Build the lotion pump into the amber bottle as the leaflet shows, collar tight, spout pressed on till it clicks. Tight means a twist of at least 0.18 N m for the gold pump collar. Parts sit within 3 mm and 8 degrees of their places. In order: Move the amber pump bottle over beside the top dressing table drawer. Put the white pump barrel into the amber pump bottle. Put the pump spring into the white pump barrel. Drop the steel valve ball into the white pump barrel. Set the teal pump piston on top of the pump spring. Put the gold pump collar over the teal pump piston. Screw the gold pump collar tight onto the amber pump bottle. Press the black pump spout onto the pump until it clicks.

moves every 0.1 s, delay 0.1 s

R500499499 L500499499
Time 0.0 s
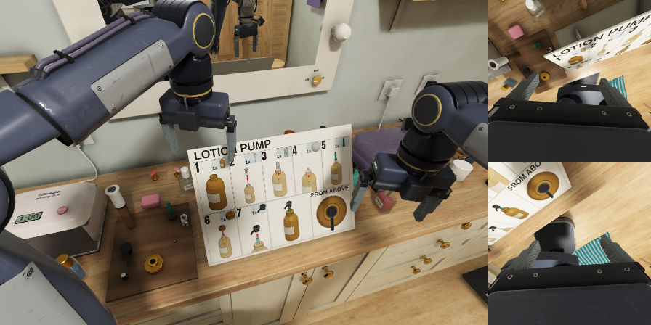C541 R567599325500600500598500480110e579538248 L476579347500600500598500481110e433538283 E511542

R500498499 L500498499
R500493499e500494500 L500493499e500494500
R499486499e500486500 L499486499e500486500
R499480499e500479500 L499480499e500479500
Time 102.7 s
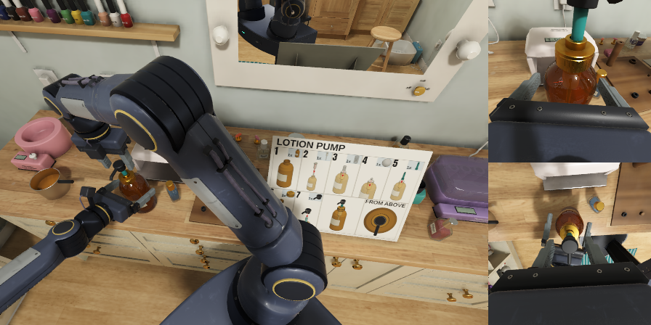C551 R412634349500600500600500490056e474548308 L414663354537534587592500461104e364617235 E458553

hold
R501493500 L499497494
R501481500 L496493485
R504466499 L491488475
R508455500 L487484466
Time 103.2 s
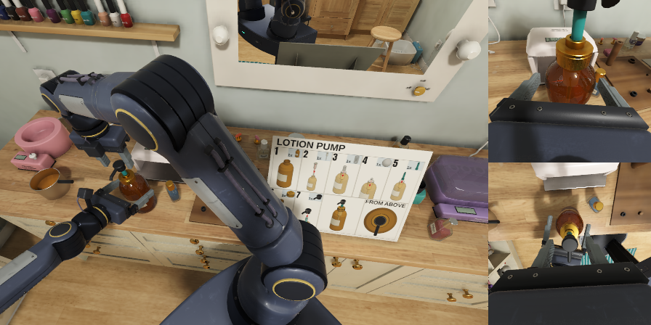C551 R412630349500600500600500490056e475547308 L413662351537534587592500461104e363616232 E458553

R516455501 L486483463
R525463503 L487482466
R529474503 L490484473
R525483504 L493488481
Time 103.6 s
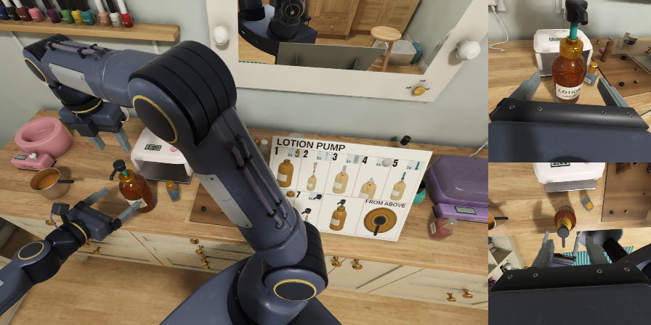C551 R418614350500600500600500490056e483542307 L407655337537534587592500461104e361609217 E458553

R515491502 L497492490
R507496501 L499496496
hold
hold
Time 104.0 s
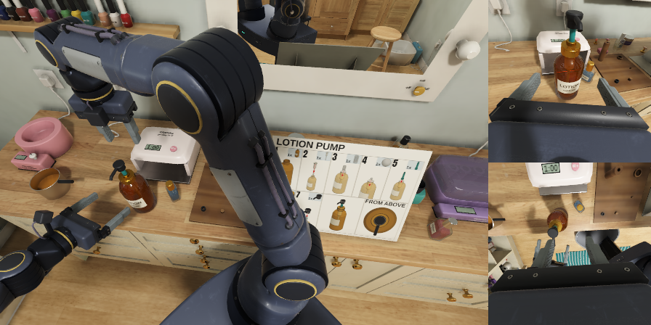C551 R425609351500600500600500490056e489539307 L405651332537534587592500461104e362605211 E458553

hold
hold
hold
hold
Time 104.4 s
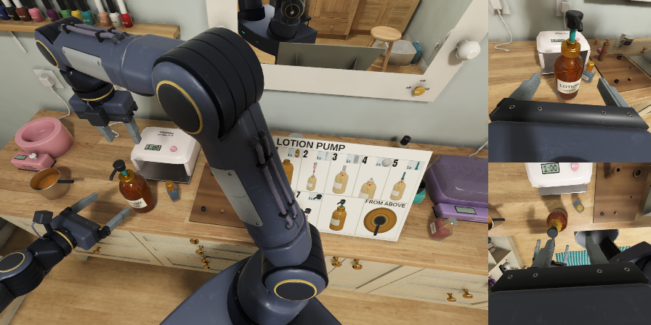C551 R425609351500600500600500490056e489539306 L405651332537534587592500461104e362605211 E458553

hold
hold
hold
hold
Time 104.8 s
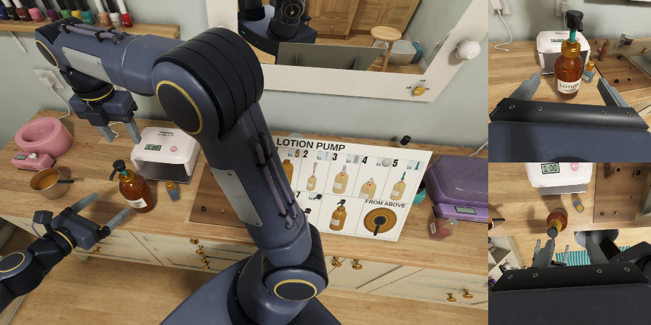C551 R425609351500600500600500490056e489539306 L405651332537534587592500461104e362605211 E458553

done
